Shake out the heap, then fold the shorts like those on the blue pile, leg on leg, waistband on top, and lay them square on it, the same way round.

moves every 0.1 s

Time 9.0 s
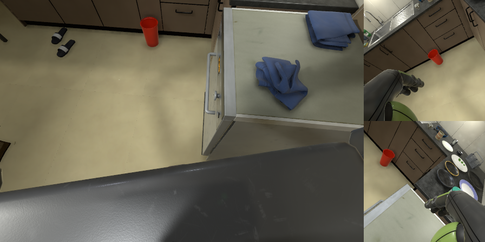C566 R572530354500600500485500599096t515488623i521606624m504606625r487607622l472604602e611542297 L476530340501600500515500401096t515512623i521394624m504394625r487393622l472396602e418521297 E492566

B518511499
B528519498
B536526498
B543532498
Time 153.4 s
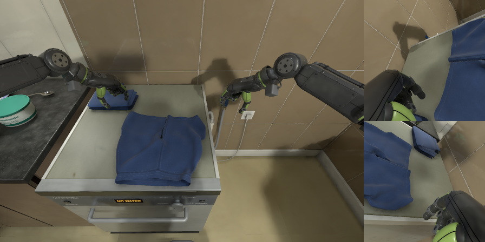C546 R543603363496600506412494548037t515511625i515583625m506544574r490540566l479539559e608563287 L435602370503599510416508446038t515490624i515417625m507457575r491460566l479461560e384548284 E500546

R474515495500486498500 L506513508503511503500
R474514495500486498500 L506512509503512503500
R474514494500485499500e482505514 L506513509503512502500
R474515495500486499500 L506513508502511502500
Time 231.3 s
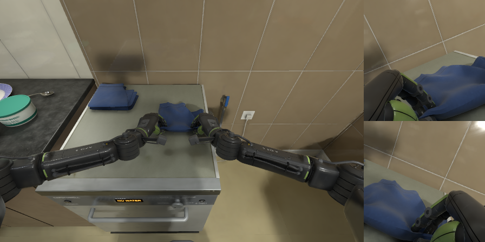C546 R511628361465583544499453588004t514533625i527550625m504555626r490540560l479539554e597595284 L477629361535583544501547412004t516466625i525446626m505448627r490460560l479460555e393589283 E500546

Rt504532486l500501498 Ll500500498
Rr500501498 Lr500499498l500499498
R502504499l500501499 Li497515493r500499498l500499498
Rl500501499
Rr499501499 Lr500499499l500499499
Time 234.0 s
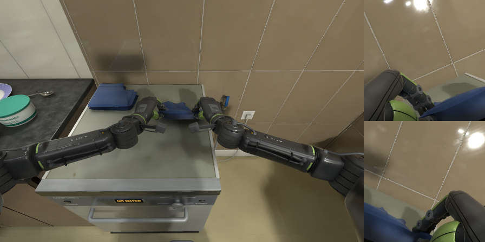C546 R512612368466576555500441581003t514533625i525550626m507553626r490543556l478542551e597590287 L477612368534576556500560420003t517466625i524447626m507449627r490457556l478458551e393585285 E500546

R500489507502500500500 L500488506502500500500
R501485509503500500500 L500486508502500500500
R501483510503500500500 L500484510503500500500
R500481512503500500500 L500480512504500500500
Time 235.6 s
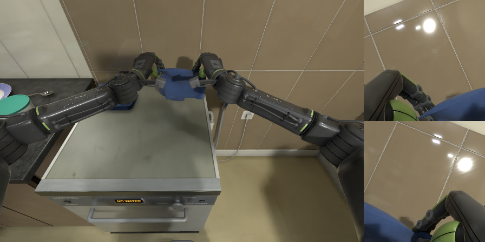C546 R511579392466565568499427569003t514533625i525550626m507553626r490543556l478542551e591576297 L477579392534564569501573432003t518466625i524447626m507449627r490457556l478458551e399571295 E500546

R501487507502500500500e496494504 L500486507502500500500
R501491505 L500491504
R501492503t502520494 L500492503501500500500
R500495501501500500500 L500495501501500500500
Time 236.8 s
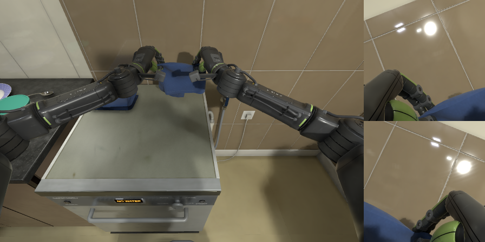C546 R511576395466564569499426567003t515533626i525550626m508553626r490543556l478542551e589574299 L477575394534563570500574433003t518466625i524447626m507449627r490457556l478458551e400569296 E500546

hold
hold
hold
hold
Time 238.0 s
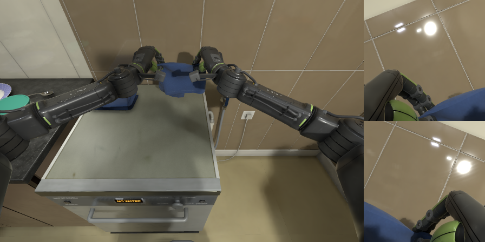C546 R511576395466564569499426567003t515533626i525550626m508553626r490543556l478542551e589574299 L477575394534563570500574433003t518466625i524447626m507449627r490457556l478458551e400569296 E500546

hold
hold
hold
hold
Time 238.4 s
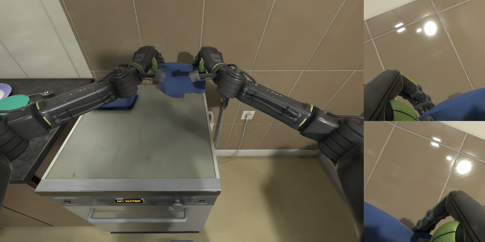C546 R511576395466564569499426567003t515533626i525550626m508553626r490543556l478542551e589574299 L477575394534563570500574433003t518466625i524447626m507449627r490457556l478458551e400569296 E500546

hold
hold
hold
hold
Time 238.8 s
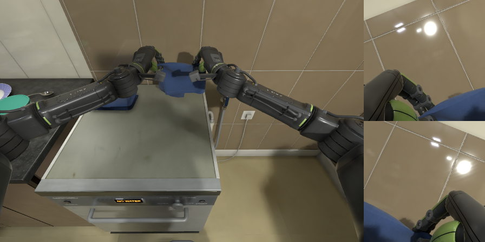C546 R511576395466564569499426567003t515533626i525550626m508553626r490543556l478542551e589574299 L477575394534563570500574433003t518466625i524447626m507449627r490457556l478458551e400569296 E500546

B500502500
B500508500
R500498499 B501517500
B501527500
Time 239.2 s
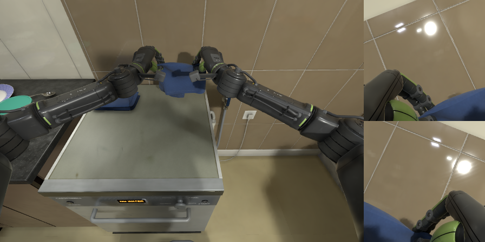C546 R511576395465563569500426567003t515533626i525550626m508553626r490543556l478542551e589574299 L476575394533563570500574433003t518466625i524447626m507449627r490457556l478458551e400569296 E500546

B501536500
B501544500
B501551501
B501556501
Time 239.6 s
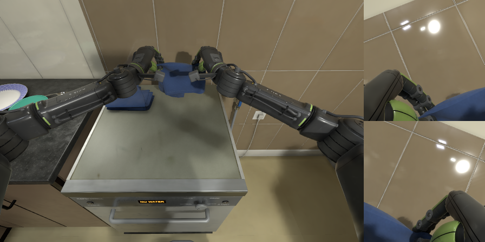C546 R511576395465563569499426567003t515533626i525550626m508553626r490543556l478542551e592574299 L476575394533563570500574433003t518466625i524447626m507449627r490457556l478458551e403569296 E500546

B501560500
B501563500
B502564500
B502563501
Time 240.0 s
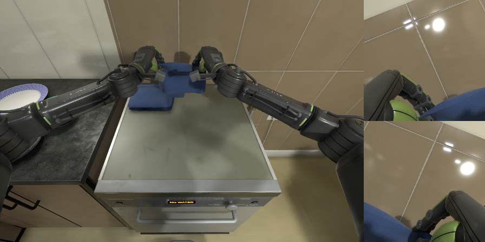C546 R512576395466563569499426567003t515533626i525550626m508553626r490543556l478542551e593574299 L477575394534563570500574433003t518466625i524447626m507449627r490457556l478458551e404569296 E500546

B501561500
B501558500
B501553500
B501546501
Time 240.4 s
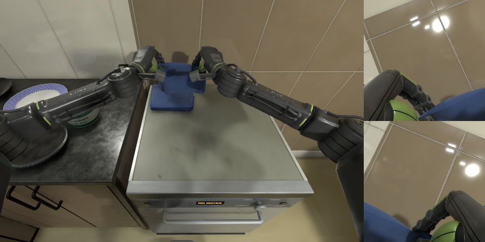C546 R512576395466564569499426567003t515533626i525550626m508553626r490543556l478542551e593574299 L477575394534563570501574433003t518466625i524447626m507449627r490457556l478458551e404569296 E500546

B501538500
B501530500
B501521500
B500511500
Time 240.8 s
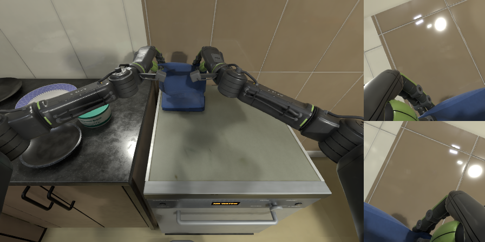C546 R512576395466564569499426567003t515533626i525550626m508553626r490543556l478542551e591574298 L478575394534563570501574433003t518466625i524447626m507449627r490457556l478458551e402569297 E500546

hold
hold
hold
hold
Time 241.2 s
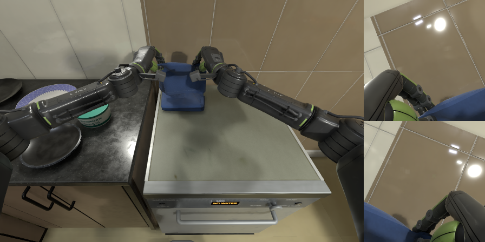C546 R512576395465563569500426567003t515533626i525550626m508553626r490543556l478542551e589574299 L477575394533563570500574433003t518466625i524447626m507449627r490457556l478458551e400569297 E500546

hold
hold
hold
hold
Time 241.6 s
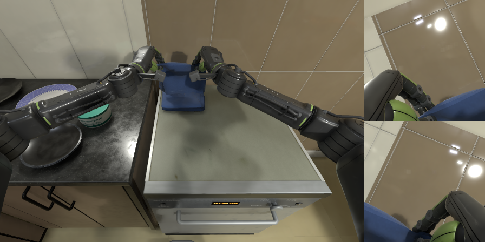C546 R512576395466564569499426567003t515533626i525550626m508553626r490543556l478542551e590574299 L477575394534563570500574433003t518466625i524447626m507449627r490457556l478458551e400569296 E500546

hold
hold
hold
hold
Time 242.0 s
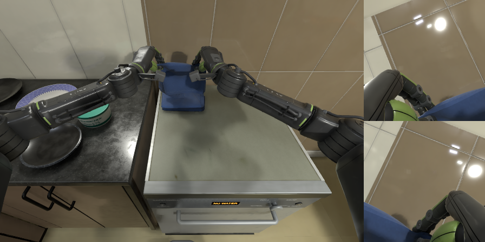C546 R512576395466564569499426567003t515533626i525550626m508553626r490543556l478542551e589574299 L477575394534563570500574433003t518466625i524447626m507449627r490457556l478458551e400569296 E500546

R500499501 L500499501
R501499504 L500499504
R501498507 L501499508
R501498510 L501498510
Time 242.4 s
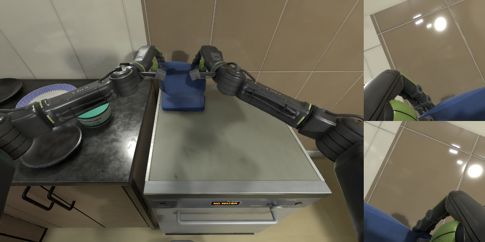C546 R512576398466564569499426567003t515533626i525550626m508553626r490543556l478542551e588574299 L477576397534563570500574433003t518466625i524447626m507449627r490457556l478458551e402569297 E500546

R501498513 L500498513
R501499516 L501498515
R501498519 L501499519
R501498521t502521493i497491496m498490495 L502499521
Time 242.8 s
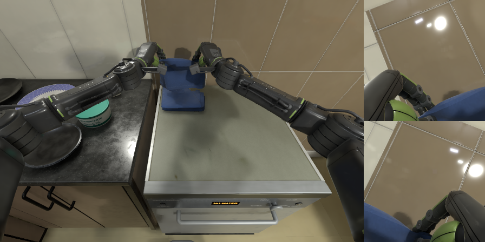C546 R512576405466564569499426568003t515533626i525550626m507553626r490543556l478542551e584573301 L477576405534563570500574433003t518466625i524447626m507449627r490457556l478458551e406569300 E500546

R502498522 L502498522
R502498522t502524492i496490496m498489494 L501498522
R501498522t503527490i495489495m498488493e480492509 L501498522e521494510
R501498522t503530489i495487495m499487493e479491508 L501498522
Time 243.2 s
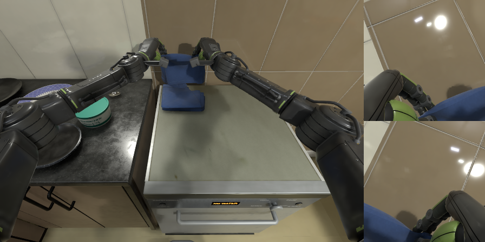C546 R512575416465564569499426568003t514533626i524549625m505553626r490543556l478542551e577570305 L478576415534563570500574433003t518466625i524447626m507449627r490457556l478458551e414567304 E500546

R502498522501501500500t504532487i495486494m499485492e476493508 L502498522
R502498522t505534485i495485493m499484491e473493508 L502499522
R501498519t504535485 L501499519
R501498516t504533487i494488495m496485492 L501498517
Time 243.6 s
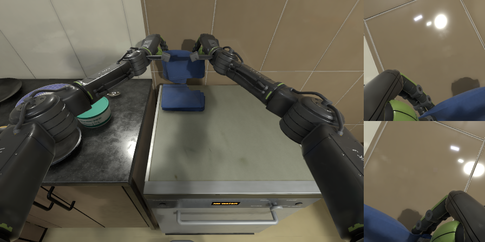C546 R513575425466563569500426567001t513533626i525547625m505553626r490543556l478542551e567567308 L479576425534563570500574433003t518466625i524447626m507449627r490457556l478458551e425565307 E500546

R501498513t505535485i494487494m499484491 L501497514
R502498511t504528489i496489495m499487493 L501498510
R501498507t503520494i499492497m497492496 L500498507
R501497504 L499498504
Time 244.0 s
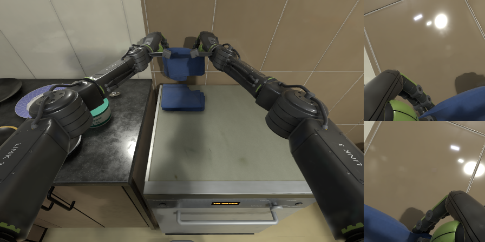C546 R513575430466563569500426567002t514533626i525548625m508552626r490543556l478542551e558563309 L479576430534563570500574433003t518466625i524447626m507449627r490457556l478458551e434563309 E500546

hold
Rm499491496 L500498498
hold
hold
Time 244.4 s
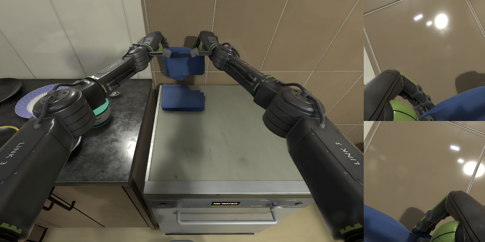C546 R513575431466563570500426567002t513533626i525548625m507552626r490543556l478542551e557562309 L479576431534563570500574433003t518466625i524447626m507449627r490457556l478458551e436562309 E500546

hold
hold
R500499496 L500499496
R499499495 L499498495
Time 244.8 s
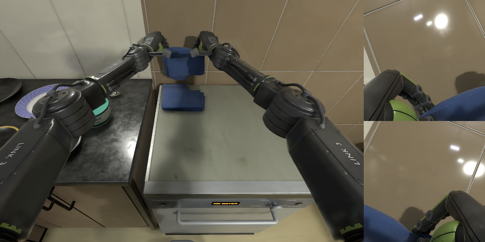C546 R513575431466563570500426567002t513533626i525548625m508552626r490543556l478542551e557563309 L479576430534563570500574433003t518466625i524447626m507449627r490457556l478458551e436563309 E500546

R500499495
R500499496
hold
hold
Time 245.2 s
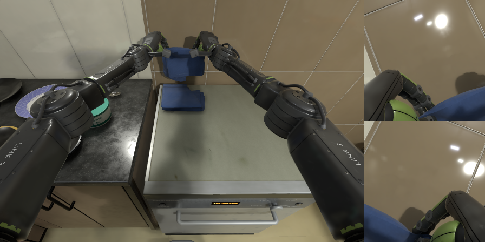C546 R513575430466563570500426567002t513533626i525548625m508552626r490543556l478542551e557563309 L479576430534563570500574433003t518466625i524447626m507449627r490457556l478458551e435563309 E500546

hold
hold
hold
hold
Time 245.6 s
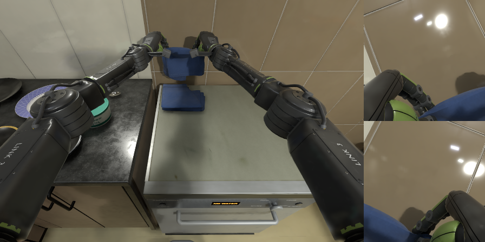C546 R513575430466563570500426567002t513533626i525548625m508552626r490543556l478542551e557563309 L479576430534563570500574433003t518466625i524447626m507449627r490457556l478458551e435563309 E500546

hold
hold
hold
hold
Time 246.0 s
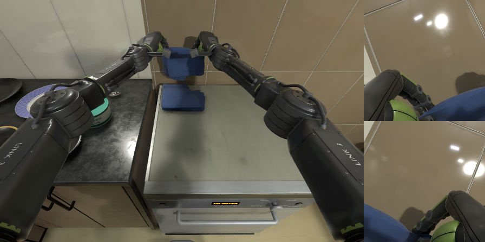C546 R513575430466563570500426567002t513533626i525548625m508552626r490543556l478542551e557563309 L479576430534563570500574433003t518466625i524447626m507449627r490457556l478458551e435563309 E500546

hold
hold
hold
hold
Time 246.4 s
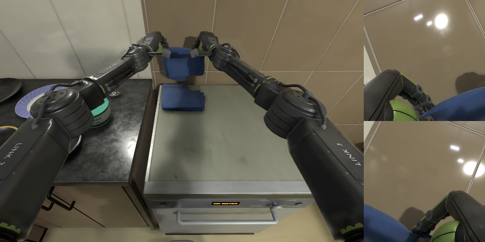C546 R513575430466563570500426567002t513533626i525548625m508552626r490543556l478542551e557563309 L479576430534563570500574433003t518466625i524447626m507449627r490457556l478458551e435563309 E500546

hold
hold
hold
hold
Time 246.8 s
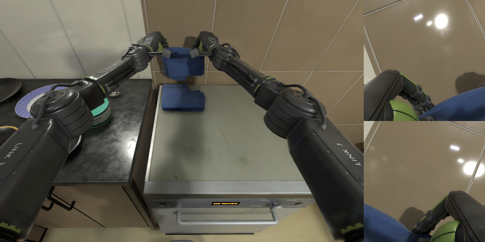C546 R513575430466563570500426567002t513533626i525548625m508552626r490543556l478542551e557563309 L479576430534563570500574433003t518466625i524447626m507449627r490457556l478458551e435563309 E500546

B503500500
B510500500
B517500500
B516500500
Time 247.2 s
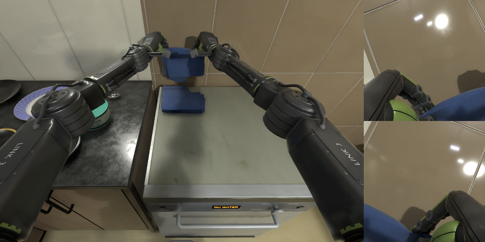C546 R513575431466563570500426567002t513533626i525548625m508552626r490543556l478542551e557563309 L479575431534563570500574433003t518466625i524447626m507449627r490457556l478458551e435563309 E500546

hold
hold
hold
hold
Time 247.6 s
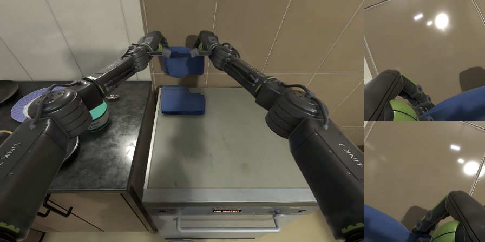C546 R513574430466563570500426567002t513533626i525548625m508552626r490543556l478542551e558563310 L479575430534563570500575433003t518466625i524447626m507449627r490457556l478458551e434563309 E500546

hold
hold
hold
hold
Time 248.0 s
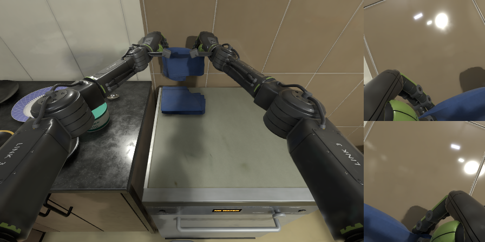C546 R513576430466563569500426567002t513533626i525548625m508552626r490543556l478542551e557563309 L479576430534563570500574433003t518466625i524447626m507449627r490457556l478458551e435563309 E500546

hold
hold
hold
hold
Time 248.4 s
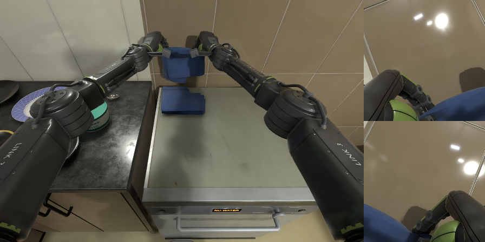C546 R513575430466563570500426567002t513533626i525548625m508552626r490543556l478542551e558563310 L479575430534563570500574433003t518466625i524447626m507449627r490457556l478458551e435563309 E500546

hold
hold
hold
hold
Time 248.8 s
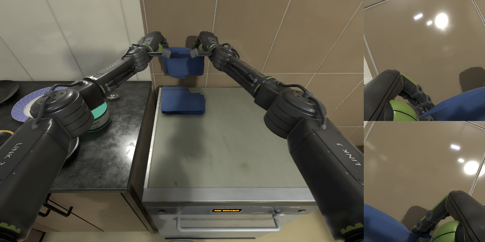C546 R513575430466563570500426567002t513533626i525548625m508552626r490543556l478542551e557563309 L479576430534563570500574433003t518466625i524447626m507449627r490457556l478458551e435563309 E500546

hold
hold
hold
hold
